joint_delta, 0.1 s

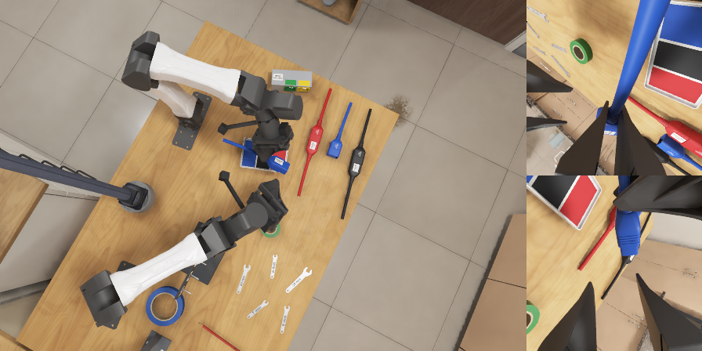R joints 49 25 87 14 87 73, 391 166 1021, 48 65 -60, 15 61 78, 49. L joints -8 -13 119 48 58 6, 339 242 1007, 43 -48 -76, 2 85 -52, 14. Camera 402 66 1916, -5 14 -99, 94 35 0

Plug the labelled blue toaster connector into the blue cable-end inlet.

R502502500494502507496 L500500500500500500490
